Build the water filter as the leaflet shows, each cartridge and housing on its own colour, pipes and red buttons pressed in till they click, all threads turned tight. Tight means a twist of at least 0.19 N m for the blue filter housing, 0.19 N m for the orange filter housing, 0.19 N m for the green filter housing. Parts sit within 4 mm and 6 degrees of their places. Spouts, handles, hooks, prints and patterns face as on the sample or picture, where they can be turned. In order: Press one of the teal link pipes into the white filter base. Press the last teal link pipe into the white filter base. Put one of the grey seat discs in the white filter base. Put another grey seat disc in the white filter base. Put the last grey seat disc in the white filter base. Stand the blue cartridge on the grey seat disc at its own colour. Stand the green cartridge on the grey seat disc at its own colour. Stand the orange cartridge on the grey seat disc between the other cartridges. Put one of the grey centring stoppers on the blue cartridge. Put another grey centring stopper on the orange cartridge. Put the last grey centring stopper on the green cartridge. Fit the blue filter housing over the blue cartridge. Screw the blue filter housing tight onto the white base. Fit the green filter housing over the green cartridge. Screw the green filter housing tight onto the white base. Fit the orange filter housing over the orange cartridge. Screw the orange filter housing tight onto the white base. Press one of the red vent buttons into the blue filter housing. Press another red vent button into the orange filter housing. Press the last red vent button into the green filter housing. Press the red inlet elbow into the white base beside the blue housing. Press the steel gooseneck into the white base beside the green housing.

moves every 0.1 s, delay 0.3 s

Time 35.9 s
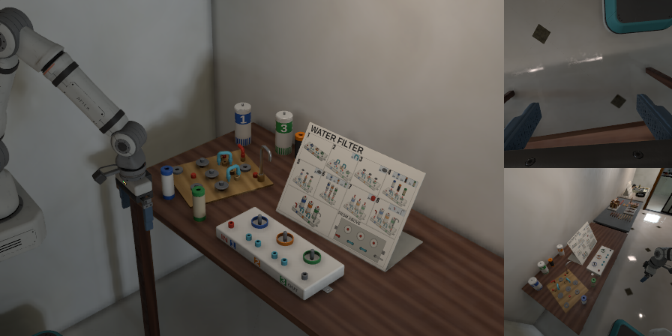C533 R427782634501600500440500580110e358664654

hold
B503500500
B509500500
B518500500
B526500500
B533500500
B540500500
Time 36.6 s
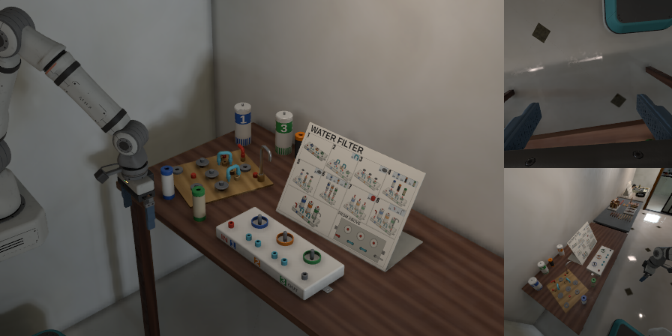C533 R429782635501600500441500580110e360664655

B545500500
B547500500
B548500501
B548500501
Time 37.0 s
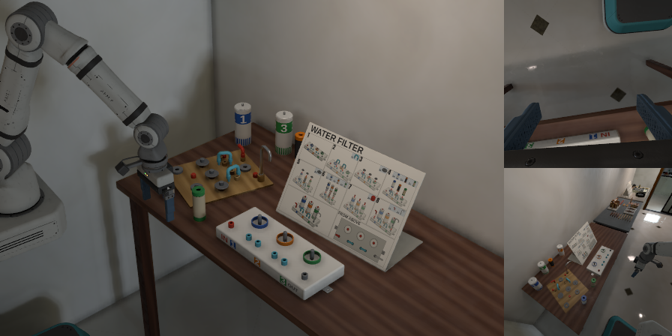C533 R442782644501600500441500580110e371664664

B545500501
B540500501
B534500501
B527500501
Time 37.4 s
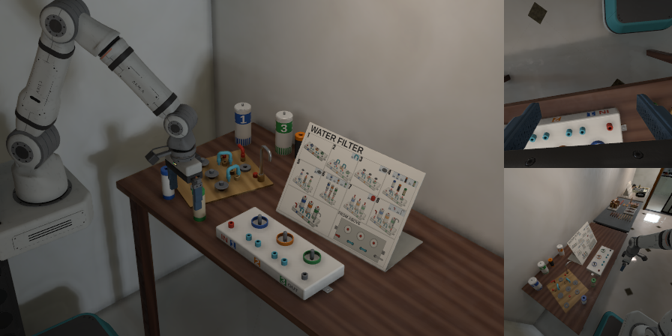C533 R459782657501600500441500580110e388664676

B518500501
B509500501
hold
hold
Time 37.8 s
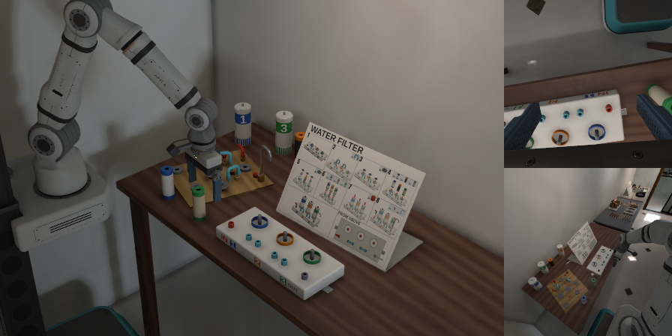C533 R470782665501600500441500580110e400664685

hold
R501498510500498500460 B500500500
R501496522500495500460
R502497537500491500460
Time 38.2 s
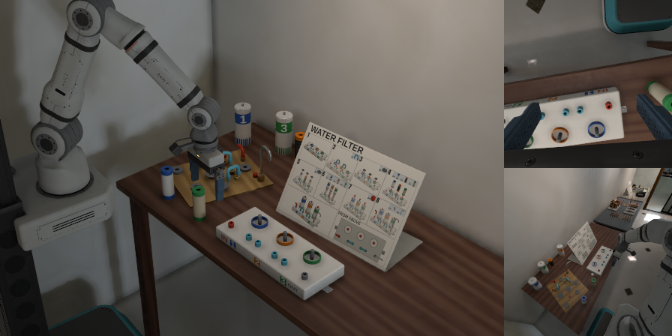C533 R471782666501600500441500580110e402664686

R502501547500489500500
R503507552500488500460
R503511553500487500500
R503514553501487500500
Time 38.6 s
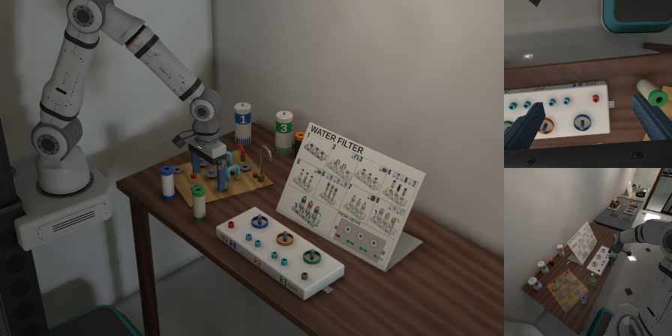C533 R471781677501600500433501574097e401663690

R503516553501488500500
R502517553500488500500
R503516554500487500500
R503516554501487500500
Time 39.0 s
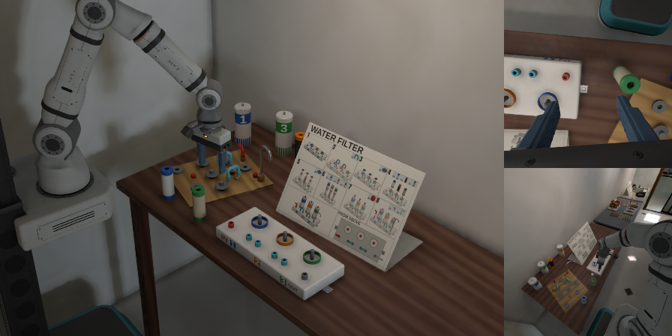C533 R473786701501600500420501560061e403664698

R503516553501488500500
R504516553501488500500
R503516553501487500500
R503516553500487500500
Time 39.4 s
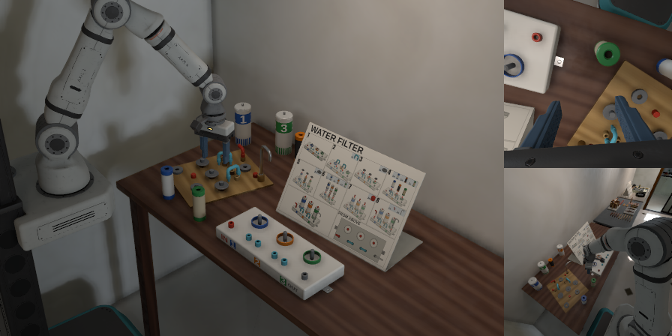C533 R474793724501600500410501544061e410667708

R503516553500488500500
R503516553501488500500
R503516553501488500500
R504517552501488500500
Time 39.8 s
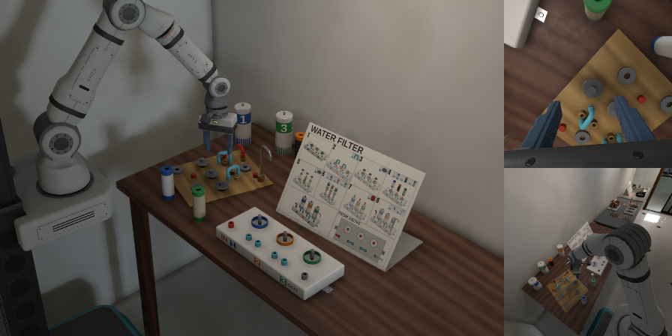C533 R475800748501600499404501527061e416673720

R504520551500488500500
R503523548500488500500
R502525544501489500500
R502522534501492500500
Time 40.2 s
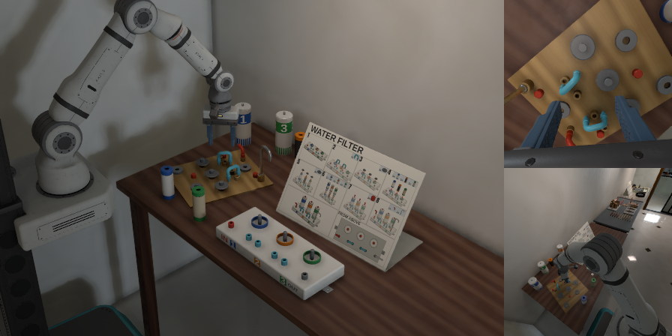C533 R477808771500600500400500509061e421682733

R502517522501495500500
R501509510
hold
hold
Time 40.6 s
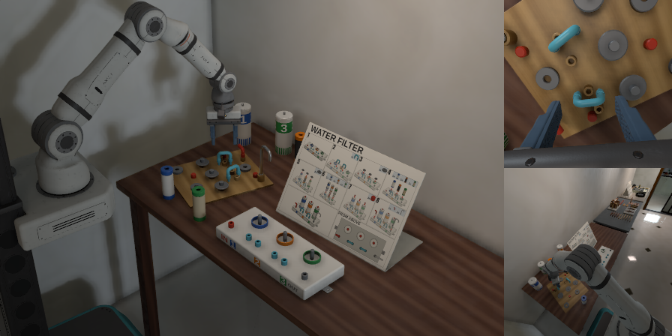C533 R478818788500600499400500494061e425693746

hold
hold
R499501505500499500507
R498504509500498500500
R498513507
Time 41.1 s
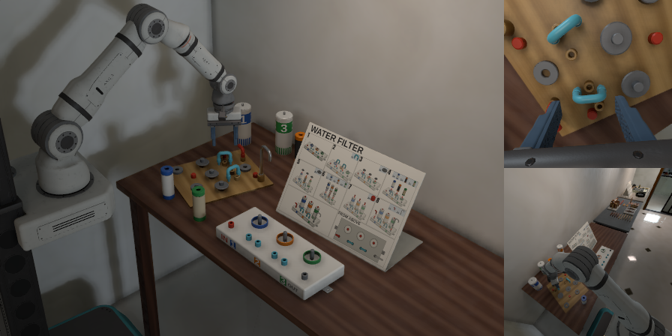C533 R478819789500600500400500493061e426695748

R500521502
R500522499
R500518499
R500516500
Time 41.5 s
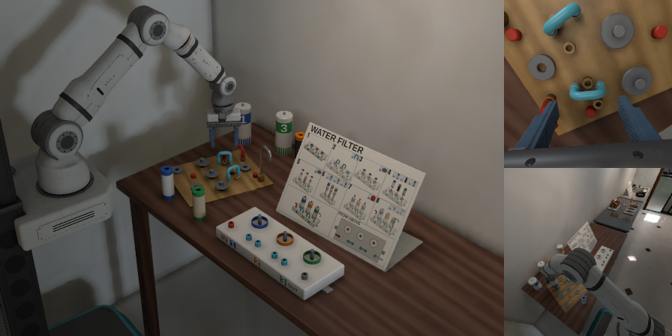C533 R477823792500600500400500491068e427698750

R500516500500500500460
R500511500500500500460
R500505500500500500460
R500501500500500500460
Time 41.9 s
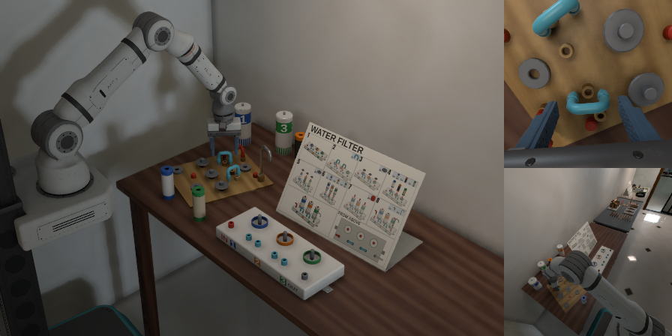C533 R478832792500600500400500491068e430703752

R500500500500500500460
R500500500500500500490
R500500500500500500490
R499500500500500500490
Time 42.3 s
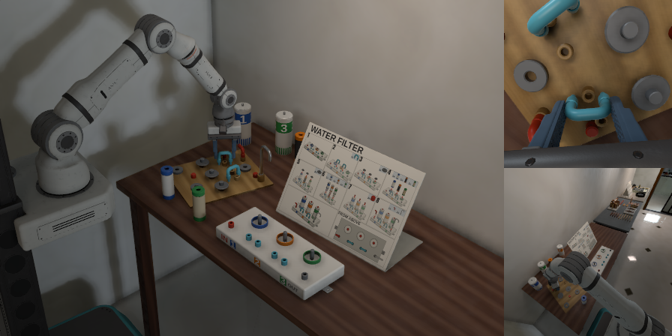C533 R478834792500600500400500491050e431705753

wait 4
R500490499
R501479498
R502468491500502500500
R504463482500504500500
R506465470500506500500
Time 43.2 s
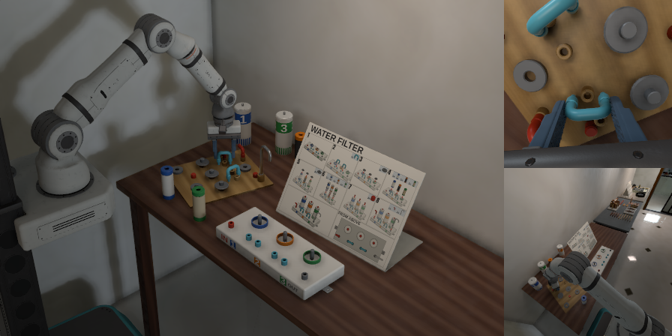C533 R478833792500600500400500491049e430704752

R508471460500509500500
R509481453499511500500
R510489450499511500500
R511495449500511500500
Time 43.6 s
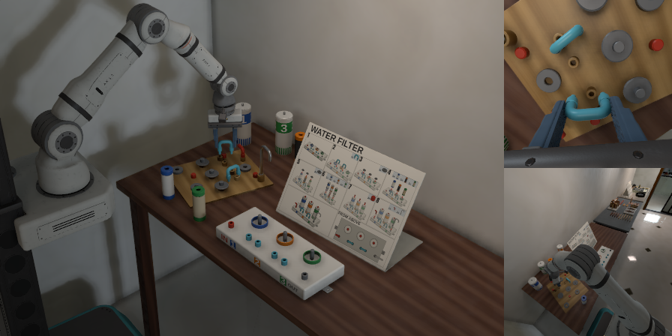C533 R479818784500600500400500497049e427693745

R511498448500512500500
R511500448499512501500
R511499449499511500500
R510499449500511500500
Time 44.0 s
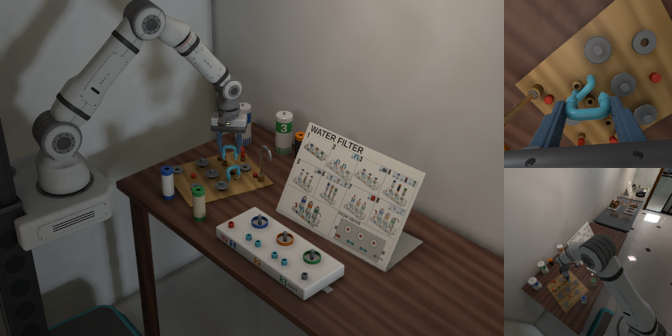C533 R484812763500600500401500513049e427686732

R510499448500512500500
R511500448499512500500
R511500449499511500500
R511499449500511500500
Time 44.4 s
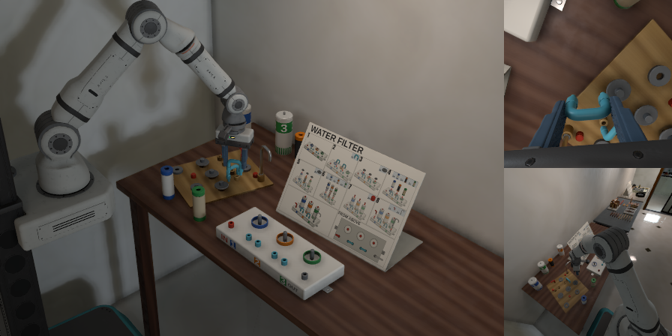C533 R488812740500600500405500531049e430684720

R511499449500512500500
R511499449499512500500
R511500449499512500500
R510502448499512500500
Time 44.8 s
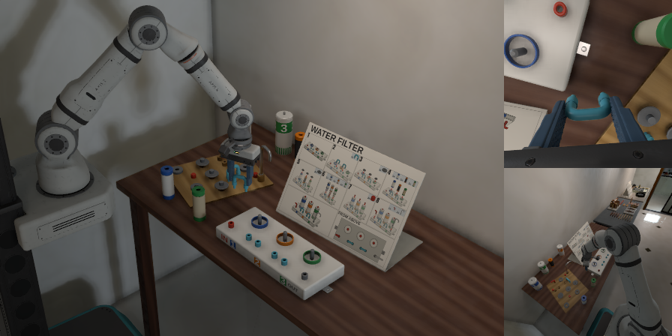C533 R493812717500600500412499547049e432683708

R511505449500511500500
R510507451500510500500
R510508455499510499500
R507509465499508499500
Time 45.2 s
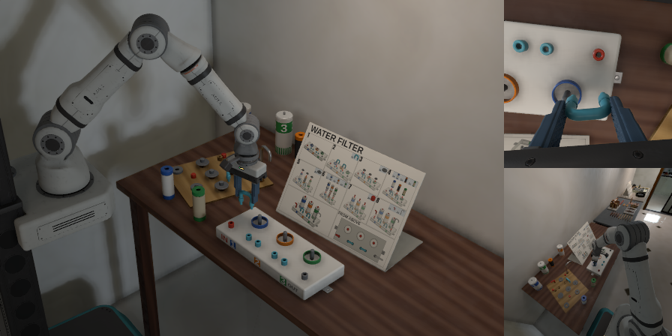C533 R498812695499600500422500562049e435685696

R505508476500506500500
R503505488
R501502496
hold
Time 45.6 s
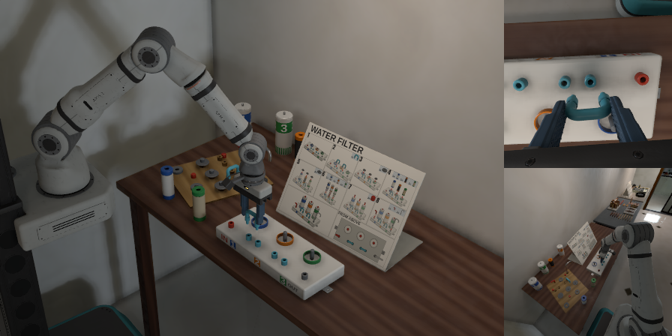C533 R502816675500600500432500573049e438689686

hold
R500505501499500501500
R500511501
R500514500499500501500
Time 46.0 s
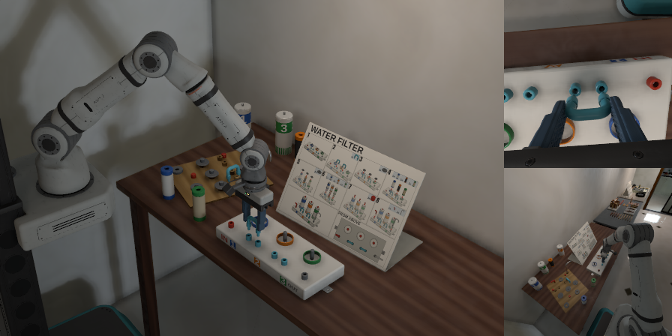C533 R502817672500600500434500575049e439691684

R500512500
R500511500
R500511500
R500512500
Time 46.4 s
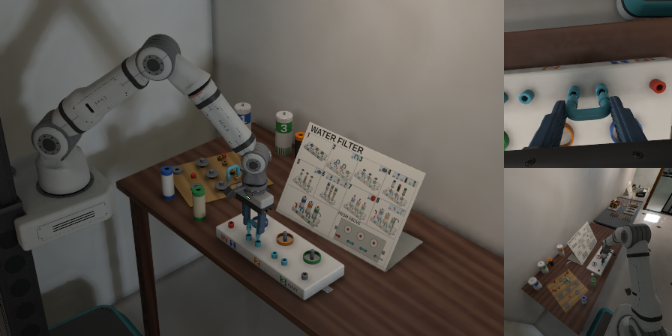C533 R502821672498600499434500575049e442693684

R500512500
R500514500
R500516500
R500517500
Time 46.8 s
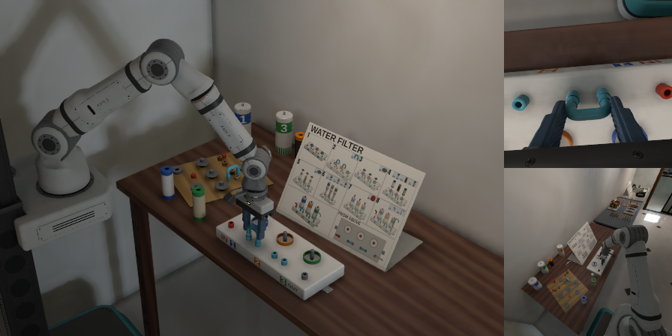C533 R502825672498600499434500575049e444696684

R500518500
hold
hold
R500508500
R500499500
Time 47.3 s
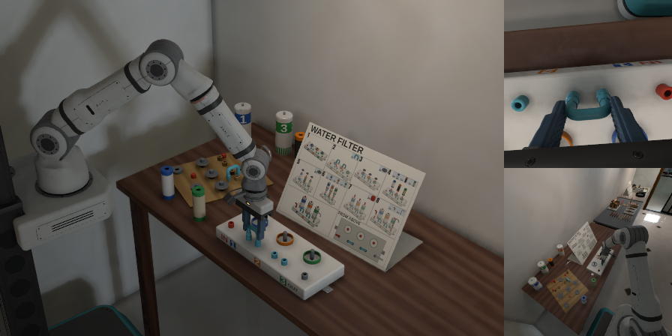C533 R502826672498600499434500575050e444697683

R500497500
hold
hold
R500496500500500500518
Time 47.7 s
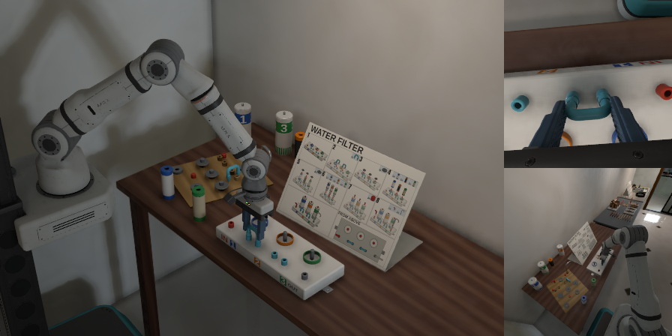C533 R502826672498600499433500575049e443696684

hold
R500497500
hold
hold
hold
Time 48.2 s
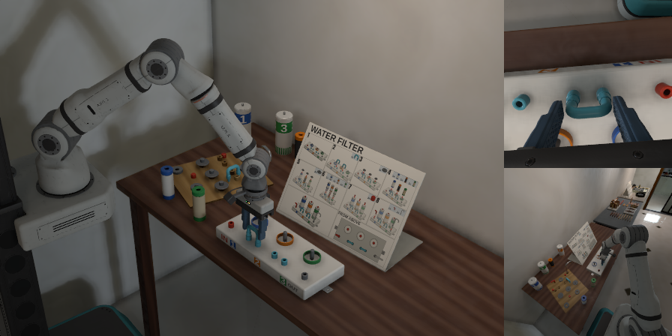C533 R502825672498600499434500575061e443696684

hold
hold
R500490500
R500479501
R499469503500499500500
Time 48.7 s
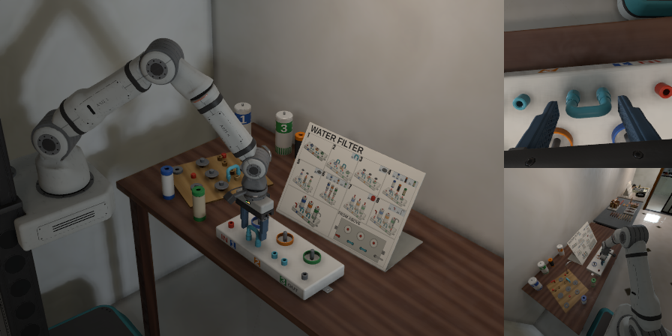C533 R502825672498600499434500575067e443696684

R498466508500497500500
R497474517500492500500
R495487528500488500500
R494497536501484501500
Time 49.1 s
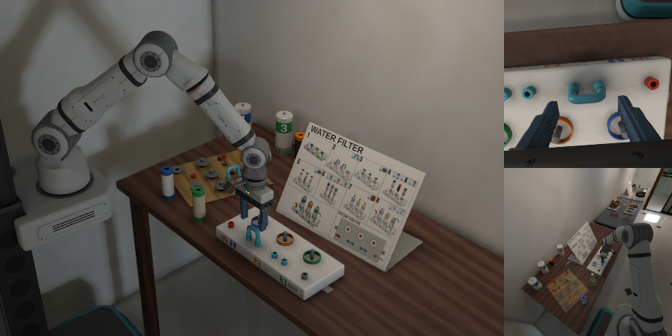C533 R502815673498600499433500574067e440691685

R493502541501482501500
R492504542501481500500
R492504543501481499500
R492504543501482500500
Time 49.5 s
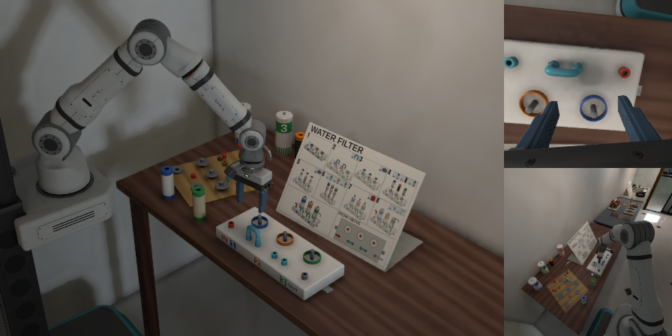C533 R500810686498600499419499559067e435685691

R492504542500482500500
R492504542500481500500
R492504543501481500500
R492504543501482500500
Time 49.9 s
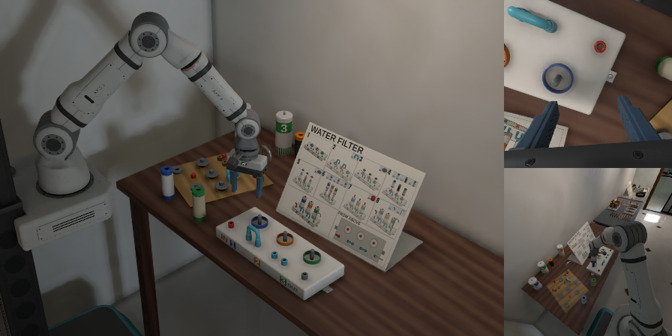C533 R497811705499600499406499534067e434684701

R493504542501482500500
R493503542501481500500
R493503542501481500500
R492504543501481500500
